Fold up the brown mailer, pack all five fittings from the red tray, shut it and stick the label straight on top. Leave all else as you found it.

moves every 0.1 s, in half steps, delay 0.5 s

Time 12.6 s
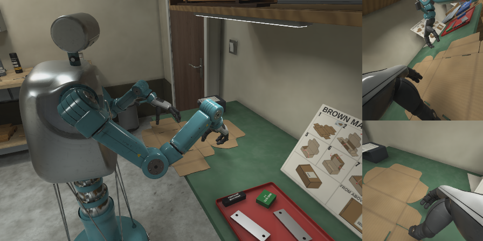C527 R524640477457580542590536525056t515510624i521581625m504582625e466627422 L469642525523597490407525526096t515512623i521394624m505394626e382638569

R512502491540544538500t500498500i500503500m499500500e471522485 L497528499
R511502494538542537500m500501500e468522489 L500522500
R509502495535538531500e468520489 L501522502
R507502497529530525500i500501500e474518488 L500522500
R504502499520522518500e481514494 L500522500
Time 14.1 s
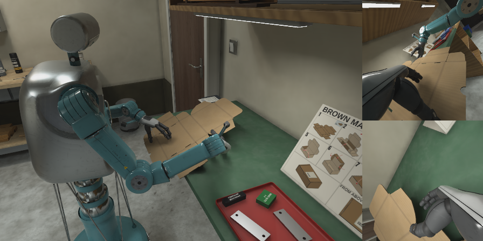C527 R530638484483505598561579507050t515514624i521579625m504580625e454636417 L462658513536592483417540539096t515512623i521394624m505394626e363640566

R495502526e503498503 L507472502
R499502509 L516450503504502499500
L528450496520514490500
L536464487536526482500
L540482481549532477500t499500500
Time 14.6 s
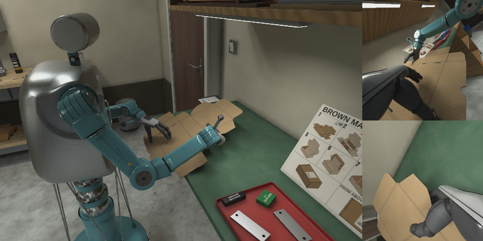C527 R527639498483505598561579507050t515514624i521579625m504580625e455635419 L462658513536592483417540539096t516513623i521394624m505394626e363640566

L540496476553534476500
L538504477553536476500
L539506479553536476500
L539504479553536476500
L536508478551534476500
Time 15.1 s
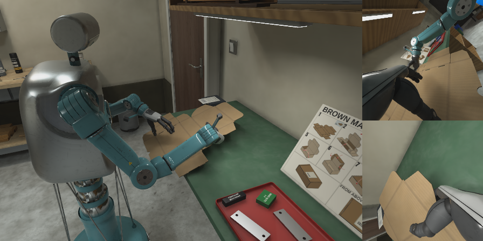C527 R527639501483505598561579507050t515514624i521579625m504580625e456635419 L469648512544590497429537560096t516512623i521394624m505394626e378639569

Ri500499500 L528528483542528482500
L520548490529520487500
L509550495514510492500
L501542497
L500532500501500502500
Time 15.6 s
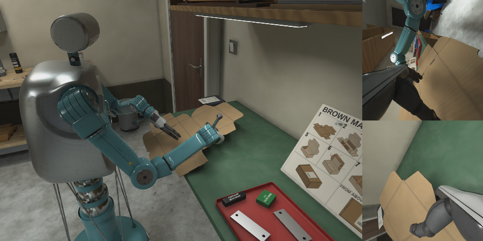C527 R527639501483505598561579507050t515514624i521579625m504580625e456635419 L479648507564575518456515589096t515512623i521394624m505394626e391636571

Lt503499501
Lt504498501
Lt505498501
Ri501498500 Li506498500
Lt506497502i507498500
